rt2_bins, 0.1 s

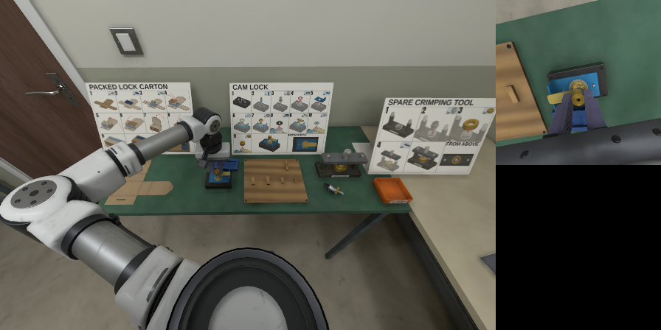R 684 115 79, -1 0 -100, -5 100 0, 18. Base. Head 0 50. Camera 247 0 631, 64 0 -77, 0 -100 0

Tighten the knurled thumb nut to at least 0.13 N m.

0 128 128 128 128 128 106 255 128 128 128 128 128
